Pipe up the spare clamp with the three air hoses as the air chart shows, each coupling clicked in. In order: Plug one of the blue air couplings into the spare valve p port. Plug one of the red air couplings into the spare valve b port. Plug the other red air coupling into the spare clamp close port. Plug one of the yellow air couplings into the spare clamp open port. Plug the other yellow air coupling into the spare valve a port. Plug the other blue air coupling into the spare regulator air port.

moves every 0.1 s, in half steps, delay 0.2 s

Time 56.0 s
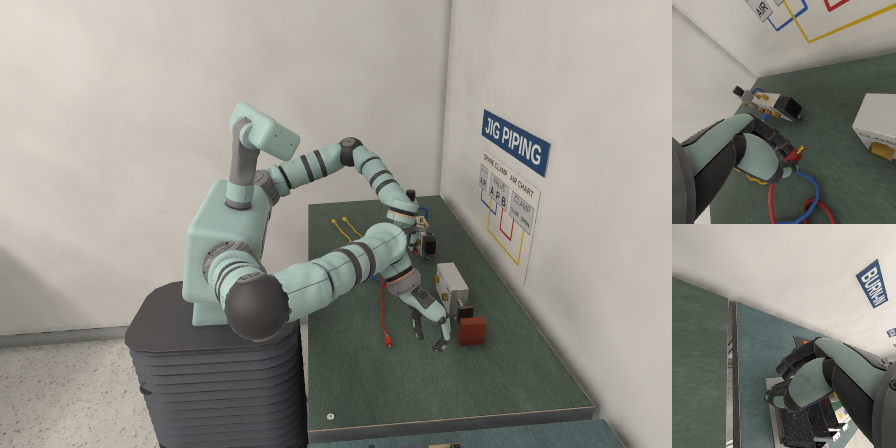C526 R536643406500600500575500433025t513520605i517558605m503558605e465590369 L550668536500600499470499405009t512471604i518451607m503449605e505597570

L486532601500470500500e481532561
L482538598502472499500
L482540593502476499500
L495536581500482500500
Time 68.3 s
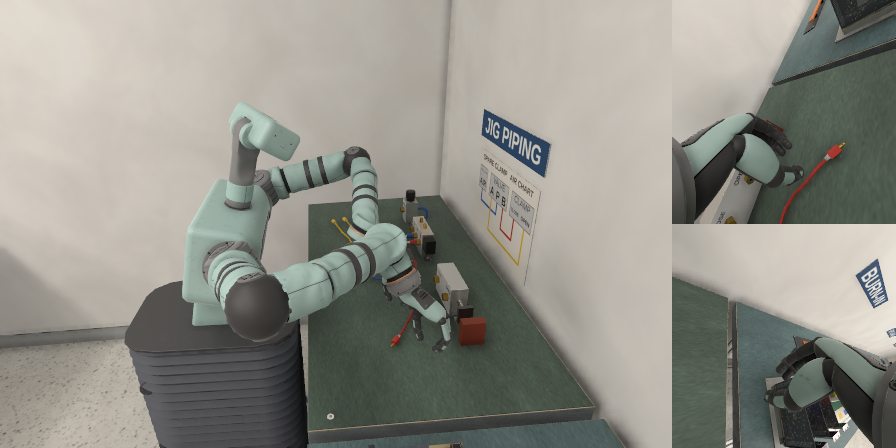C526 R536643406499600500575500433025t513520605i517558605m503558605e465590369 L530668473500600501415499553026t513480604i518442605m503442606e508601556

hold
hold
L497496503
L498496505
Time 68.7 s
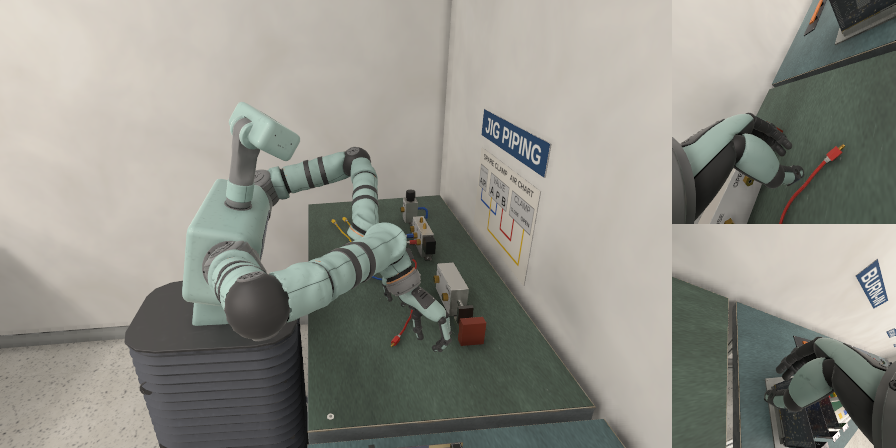C526 R536643406500600500575500433025t513520605i517558605m503558605e465590369 L530668472500600500415500553026t513480604i518442605m503442606e508601556

hold
hold
hold
B499496500
B496486500
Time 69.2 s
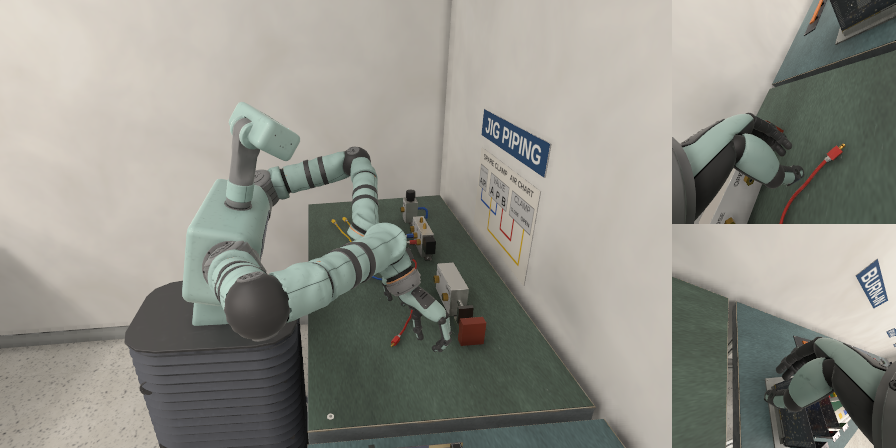C526 R536643406500600500575500433025t513520605i517558605m503558605e465590369 L530668473500600500415500553026t513480604i518442605m503442606e508601557

B494477499
B494476499
B497486500
hold
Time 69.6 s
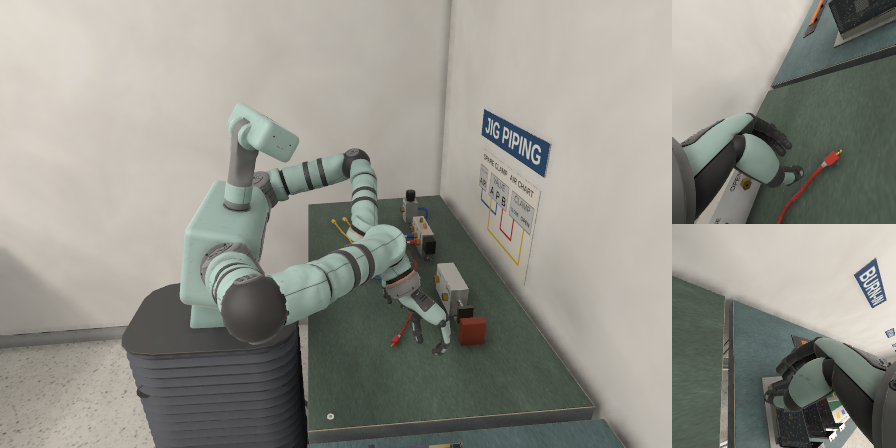C526 R535643402499600499574500433025t513520605i517558605m503558605e464590363 L529668468500600499415500553026t513480604i518442605m503442606e507601551

hold
hold
hold
hold
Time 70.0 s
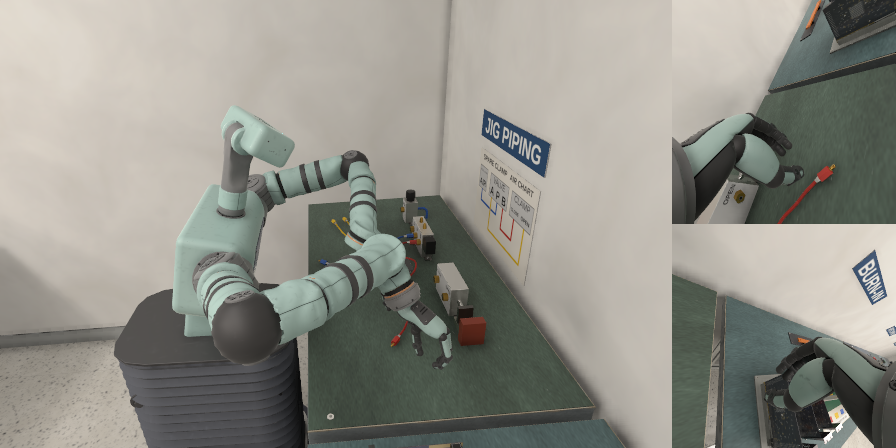C526 R534643397499600500575500433025t513520605i517558605m503558605e464590360 L528668464500600500415500553026t513480604i518442605m503442606e506601548

hold
hold
hold
hold
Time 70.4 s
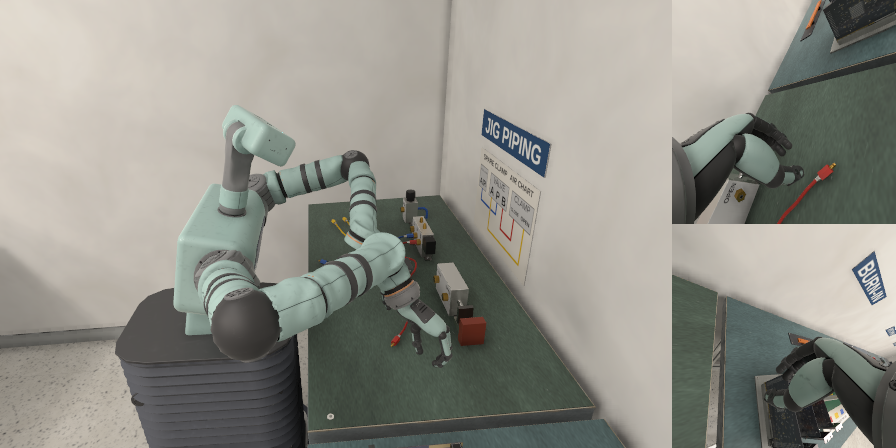C526 R534643396500600500574500433025t513520605i517558605m503558605e463590360 L528668463500600500415500553026t513480604i518442605m503442606e506601547

L498538501501502502500t500501500i500499500m500499500
L498578496502504504500
L499588498504504505500
L498582501
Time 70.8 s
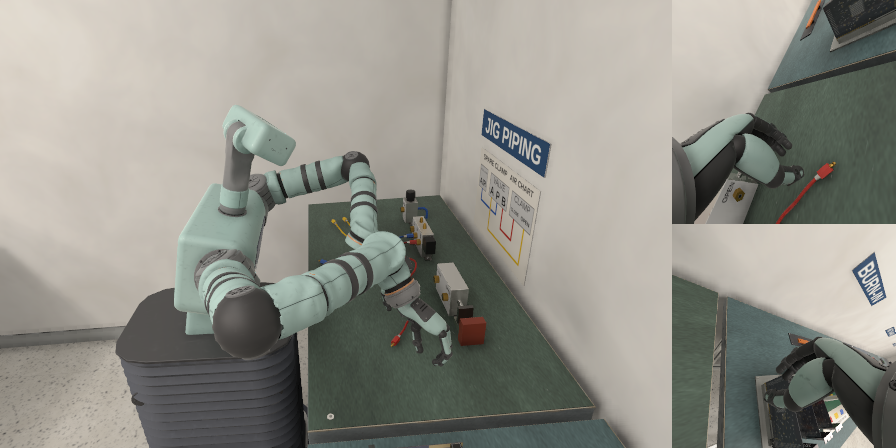C526 R534643397500600500575500433025t513520605i517558605m503558605e463590360 L528672464499600500415499553026t513480604i518442605m503442606e507603547

L498566501501502502500
L496548502
L496526502
hold
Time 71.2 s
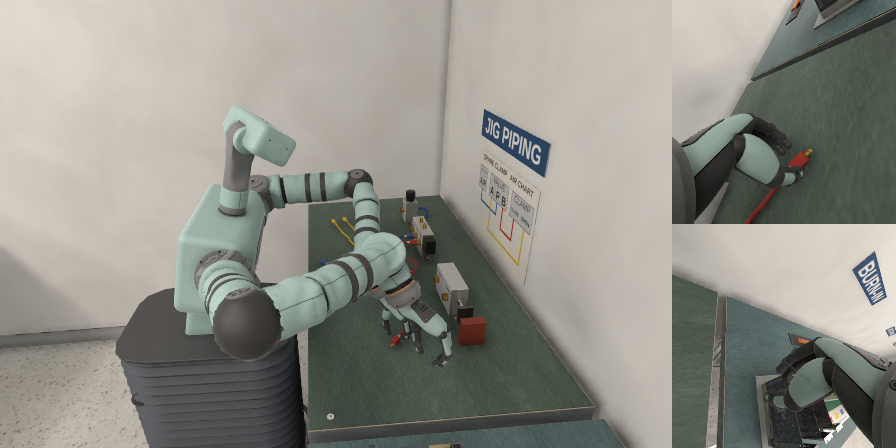C526 R534643397499600500575500433025t513520605i517558605m503558605e463590360 L528690463496600503417495555027t513481604i518441605m503441606e508615544

Lm500499500
hold
Lt500497500i500502500m500503500
Lt500495500i500504500m500504500
Lm500504500
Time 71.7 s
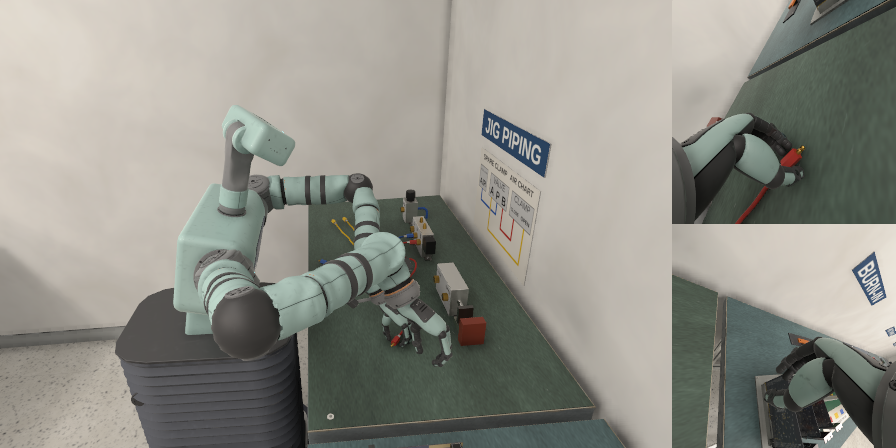C526 R534643397500600500575500433025t513520605i517558605m503558605e463590360 L528693463497600502417496555027t513481604i517442605m503441605e508617543

Lt500495500i500504500m500505500
Lt500496500i500504500m500505500
Lt500496500i500505500m500505500
Lt500496500m500505500
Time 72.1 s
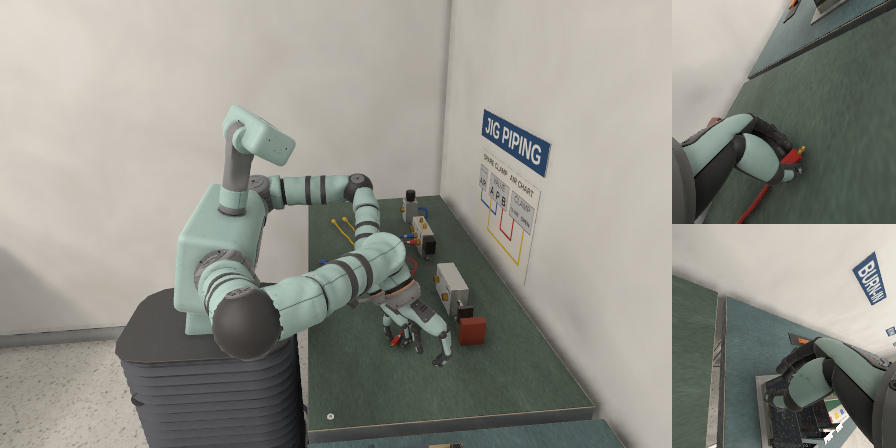C526 R534643397499600500575500433025t513520605i517558605m503558605e464590360 L528693463497600502417496555019t513476604i517443605m503446605e508617543

Lt499498500i500506500m501500500
Lt499501500i500507500m500499500
Li500508499
Li500510499
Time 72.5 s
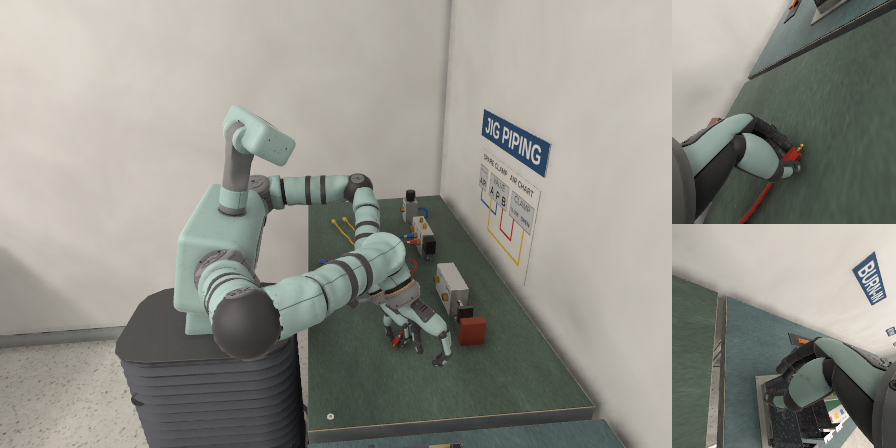C526 R534643397500600500575500433025t513520605i517558605m503558605e463590360 L529693463497600502417496555014t513473605i517444606m503449606e508617543

Li500511499
Li500511499
Lt500498500i500512498m500501500
Lt501490498i500513496m500504499
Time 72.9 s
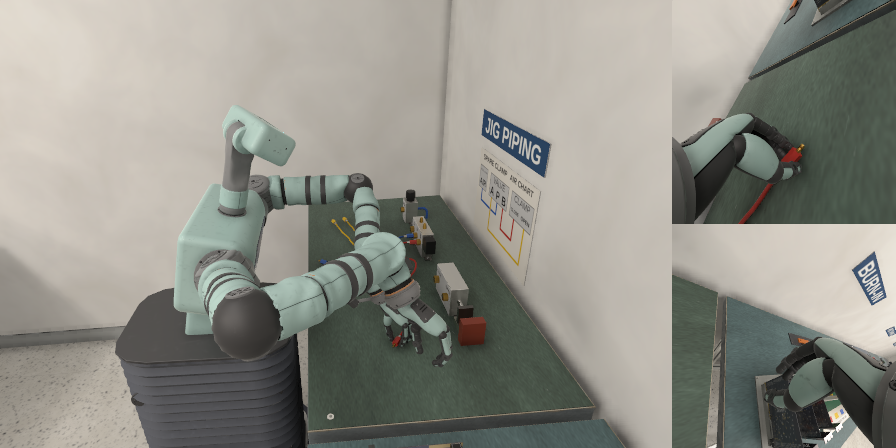C526 R534643397500600500575500433025t513520605i517558605m503558605e464590360 L529693463497600502417497555015t513474605i517445607m503448606e508617543

Lt502483495i499518494m500507498
L494502505t502480493i499519492m500508497
L494492505
L495480504i499519492m501508496
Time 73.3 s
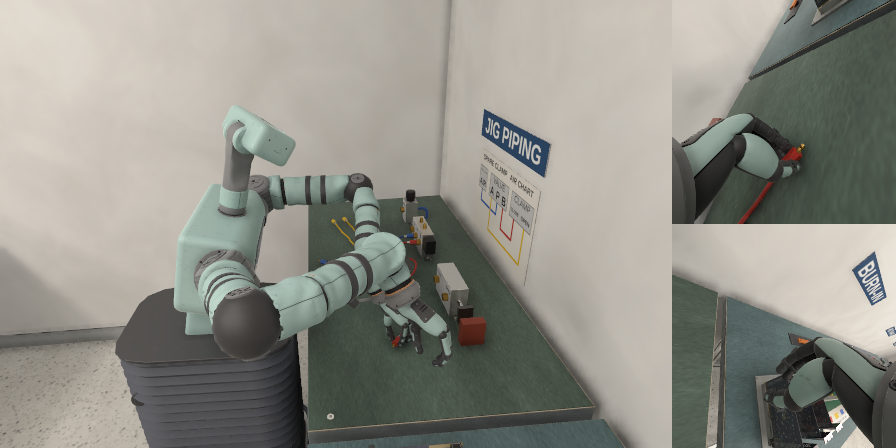C526 R534643397500600500575500433025t513520605i517558605m503558605e464590360 L529693463497600502417497555010t513471605i518449607m503449606e508617543

L498462501498500496500t502480492i498517493
L498452501495500494500
L496452502496500495500
L497456503
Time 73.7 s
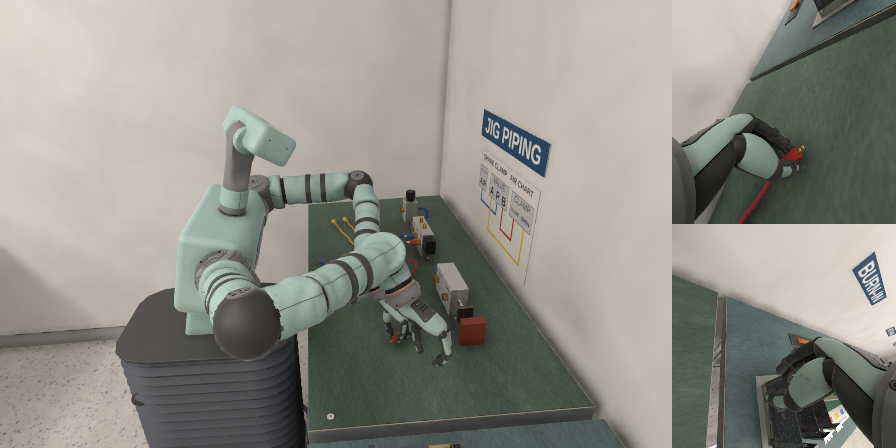C526 R534643397499600500575500433025t513520605i517558605m503558605e463590360 L528689463498600502417497555009t512472605i518451607m504450605e508614544

L496472502
L498488501
hold
hold
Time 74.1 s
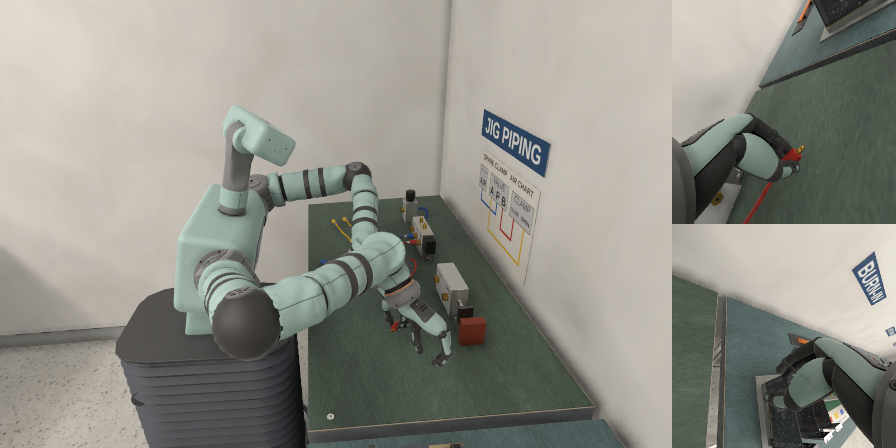C526 R534643397500600500575500433025t513520605i517558605m503558605e463590360 L528681463500600500417500555009t512472605i516451606m504451605e508609546

L506486524500482500500
L514476546500462500500
L515476553502454499500
L514480551502450499500
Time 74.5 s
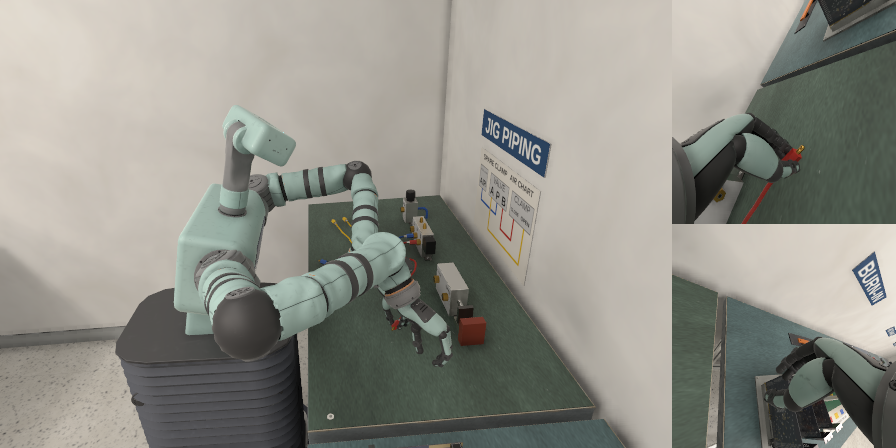C526 R534643397499600500575500433025t513520605i517558605m503558605e463590360 L529680465500600500414500551009t512472605i516451606m504450605e508608547

L515484548500446500500e498490505
L516488545500444500500
L513492544502444499500
L512494543502446499500
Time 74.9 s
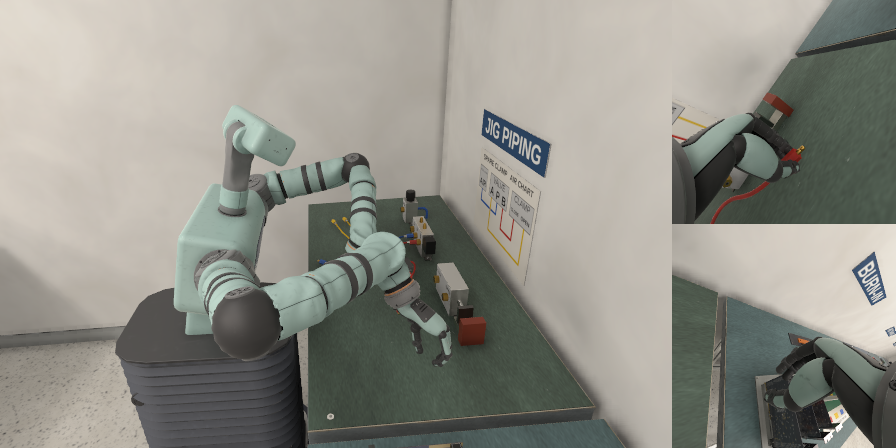C526 R534643397500600500575500433025t513520605i517558605m503558605e463590360 L533676476500600500401500515009t512472605i516451606m504450605e507603549

L512496541500446500500
L512496541500446500500
L512496541502444499500
L512498541502444499500
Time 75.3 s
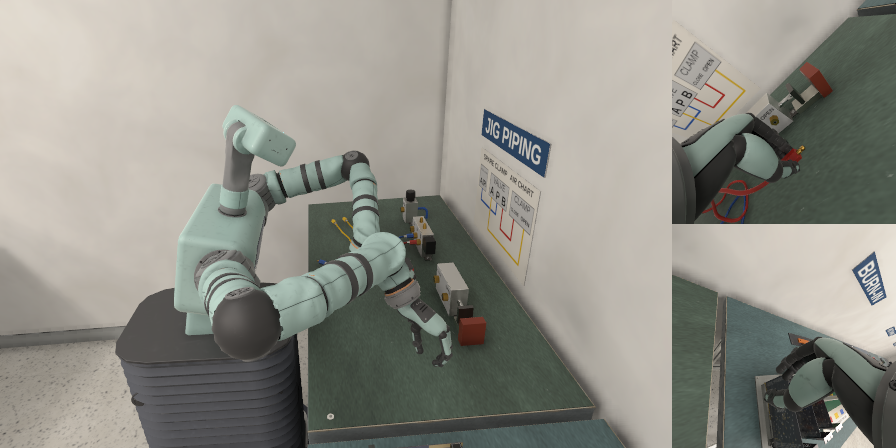C526 R534643397500600500575500433025t513520605i517558605m503558605e463590360 L536675485500600499404500472009t512472605i516451606m504450605e506601548

L512498541500446500500
L512498541500446500500e503514497
L512500541500446500500
L512502543502446499500
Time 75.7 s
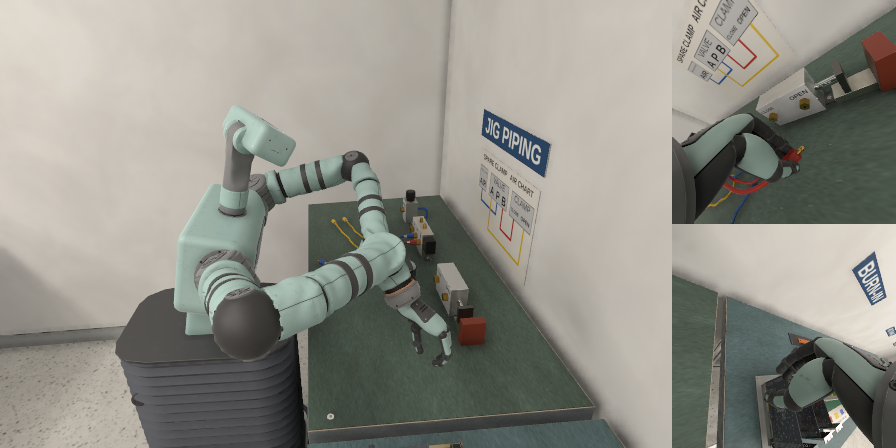C526 R534643397500600500575500433025t513520605i517558605m503558605e463590360 L539675494500600500424500435009t512472605i516451606m504451605e506601546

L513504544502446499500t504479492i501516494m500506498
L513508544500446500500
L514514546500446500500
L517520547500448500500
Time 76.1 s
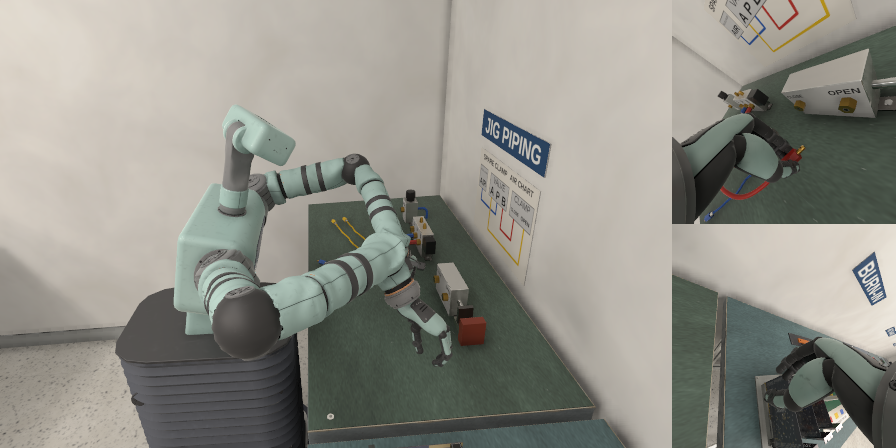C526 R534643397500600500575500433025t513520605i517558605m503558605e463590360 L543676503500600500458500409009t512472605i516451606m504451605e507603546

L526522543500454500500
L532522538500462500500
L537514523501478497500
L535506509501494497500
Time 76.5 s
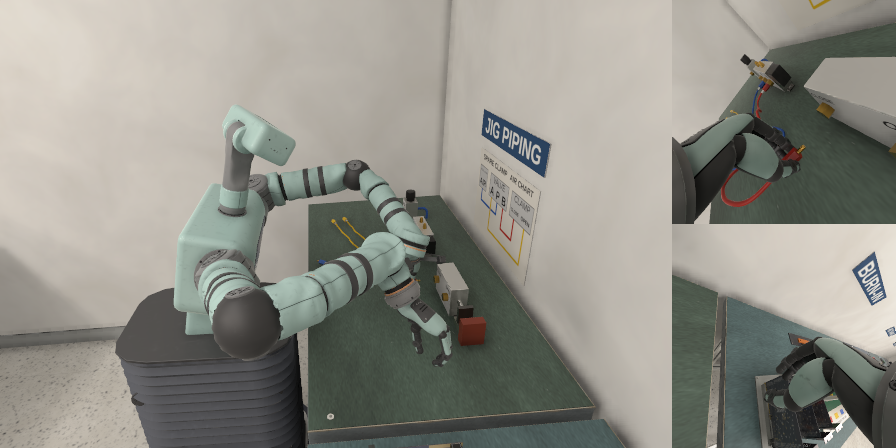C526 R534643397500600500575500433025t513520605i517558605m503558605e463590360 L548680513500600500496500400009t513472605i519451607m504450605e508609546

L520500504i498515494m500507497
hold
hold
hold
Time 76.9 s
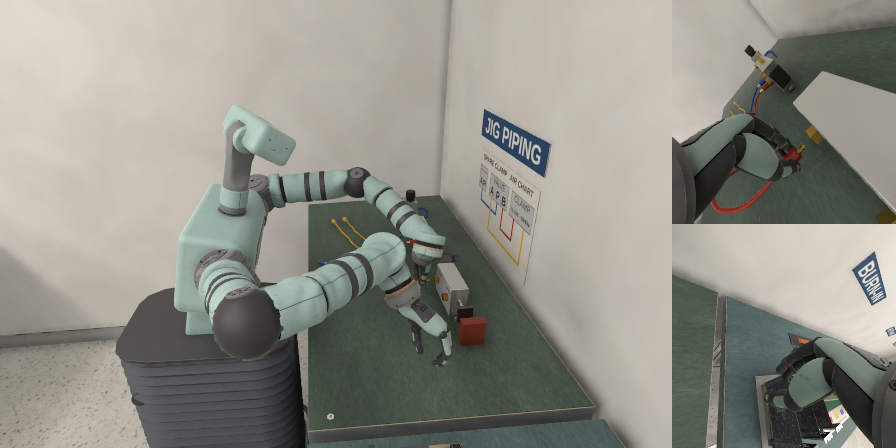C526 R534643397500600500575500433025t513520605i517558605m503558605e463590360 L555683516500600500507500400009t513472605i519451607m504450605e508612543

L505496502
L512496501
L512496501
L507496501
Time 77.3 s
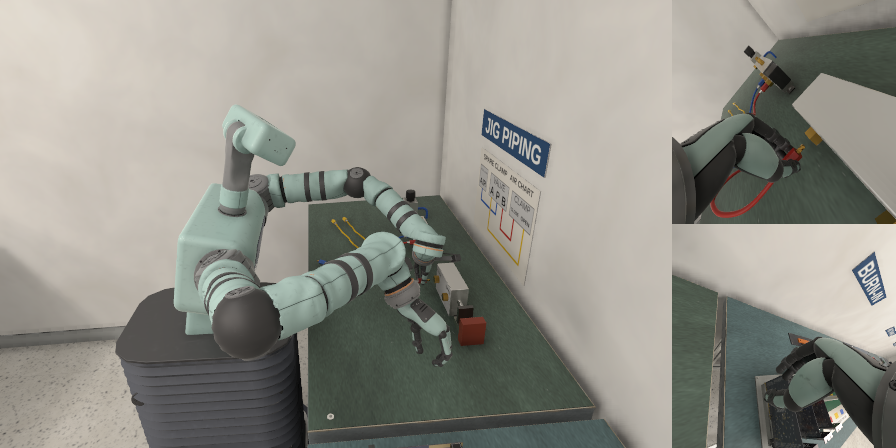C526 R534643397500600500575500433025t513520605i517558605m503558605e463590360 L555683516500600500506500400009t513472605i517451607m503451605e508612542

L503496503
L502496504
L501498502
L503498501
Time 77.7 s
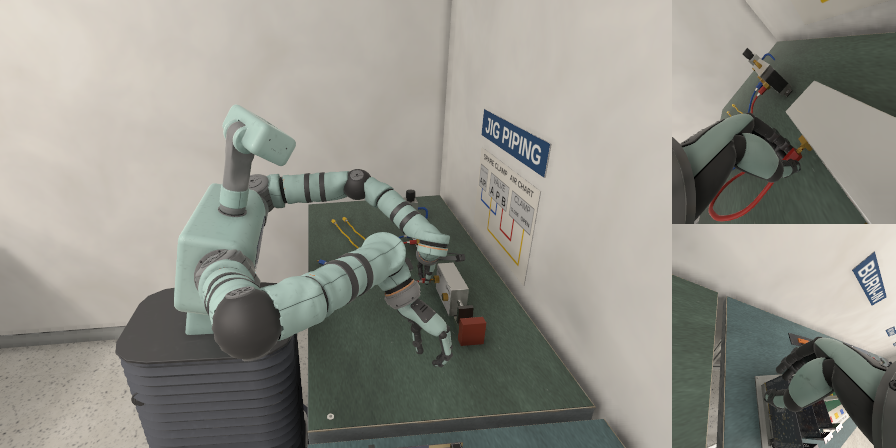C526 R534643397499600500575500433025t513520605i517558605m503558605e463590360 L558683516500600500506500400009t513472605i517451607m503451605e508613541

hold
hold
hold
L493498503
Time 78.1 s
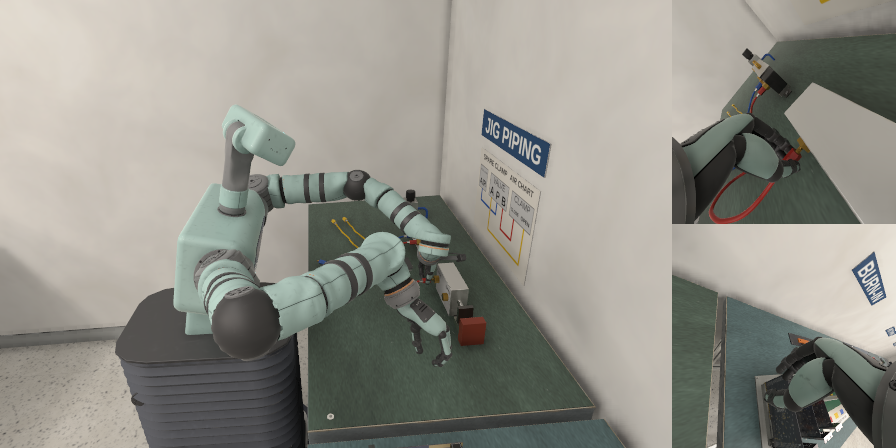C526 R534643397500600500575500433025t513520605i517558605m503558605e463590360 L558683516500600500506500400009t513472605i517450607m503451605e508613540

L486496502
L487496501
hold
hold
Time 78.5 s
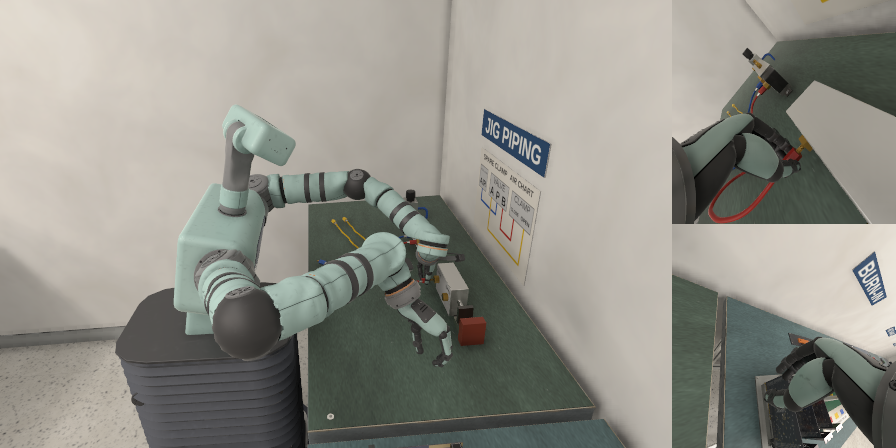C526 R535643397499600500575500433025t513520605i517558605m503558605e463590360 L557683516500600500506500400009t513472605i517450607m503451605e508613541

hold
hold
Lt501479491
L498496501498500501500
L500496500
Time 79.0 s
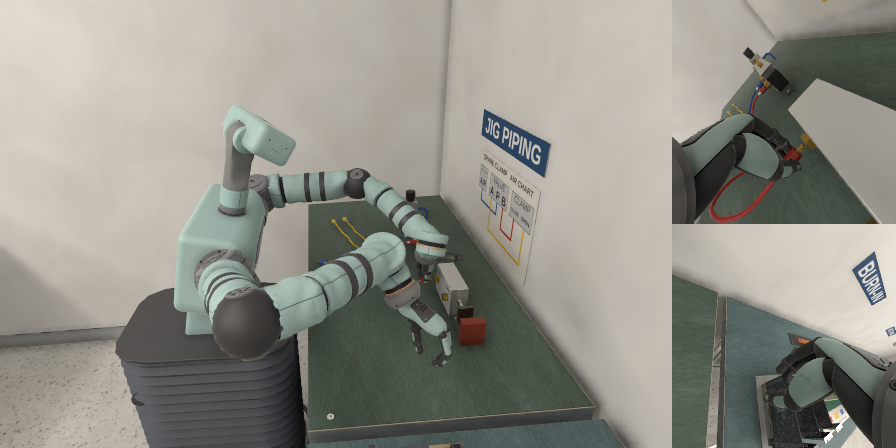C526 R534643397500600500575500433025t513520605i517558605m503558605e463590360 L557683516500600500506500400009t513472605i517450607m503451605e508613541

L502496499
L503496501
L503496503500500500500
L503496503
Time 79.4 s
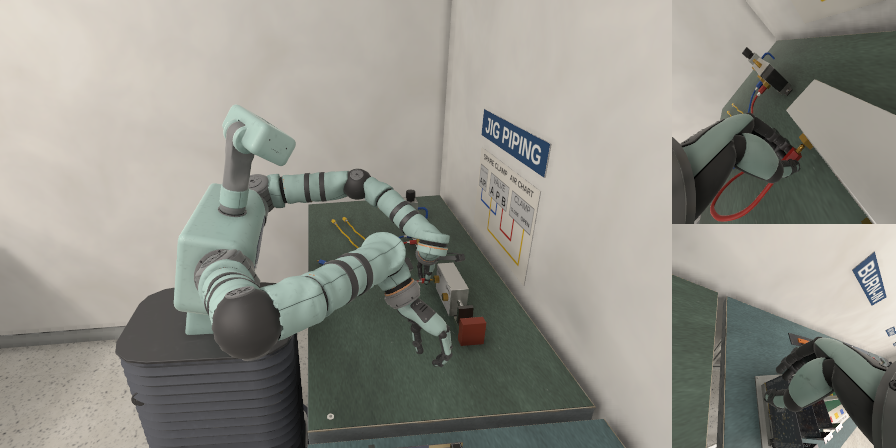C526 R534643397500600500575500433025t513520605i517558605m503558605e463590360 L558682516500600500506500400009t513472604i517450607m503451605e508613541

L503498503
hold
hold
L496496502
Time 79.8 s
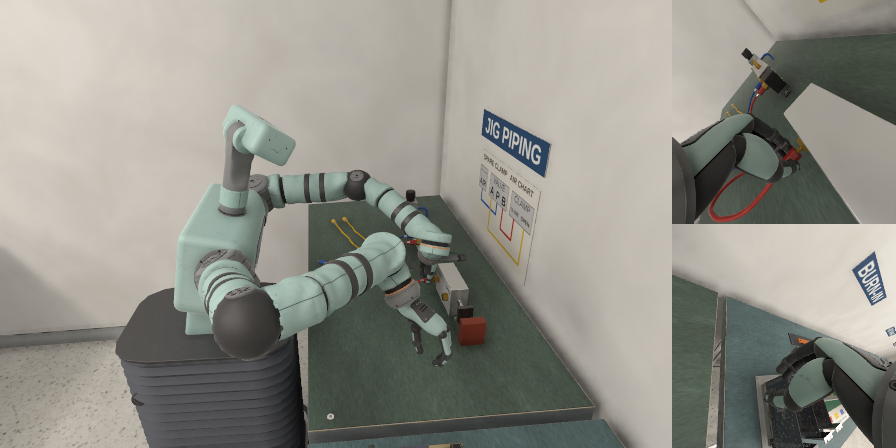C526 R534643397500600500575500433025t513520605i517558605m503558605e463590360 L559683516499600500506500400009t513471604i517450607m503451605e508613540

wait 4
L496496502
hold
L496496502
hold
L496496502500500500500
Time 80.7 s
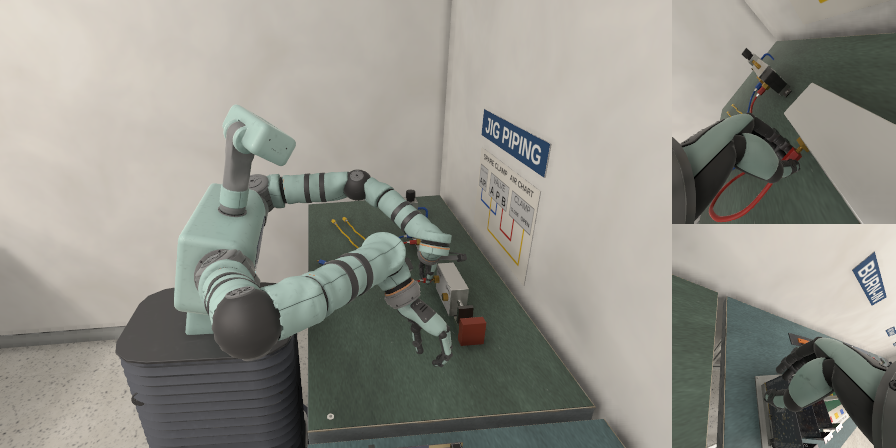C526 R534643397500600500575500433025t513520605i517558605m503558605e463590360 L558682516500600500506500400009t513471604i517450607m503451605e508613540

hold
L489496500e502508504
L483496501
L486498504
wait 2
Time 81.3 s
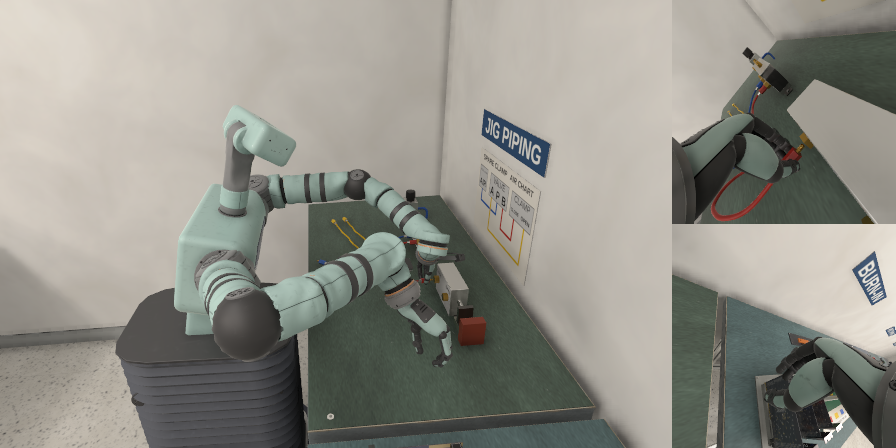C526 R534643397499600500574500433025t513520605i517558605m503558605e463590360 L557682516500600500506500400009t513471604i517450607m503451605e508613541

L498496501
hold
L500496500
L502496499
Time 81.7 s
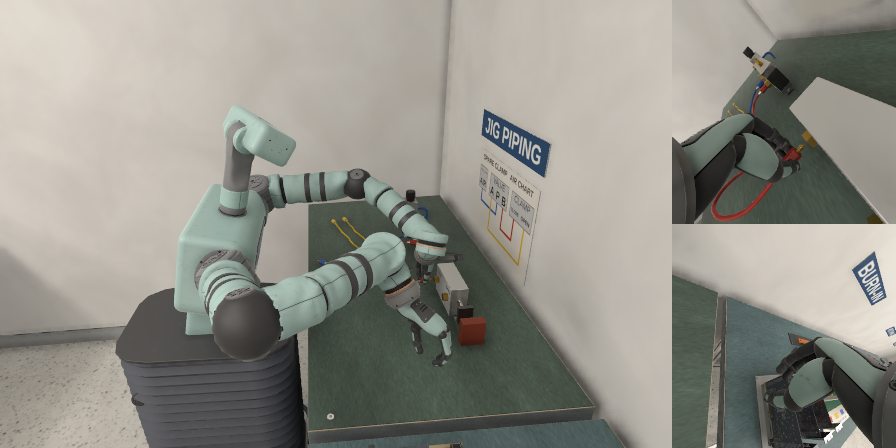C526 R534643397500600500575500433025t513520605i517558605m503558605e463590360 L556682516500600500506500400009t513471604i517450607m503451605e508613542

L503496501
L503496503
L503496503
L503498501
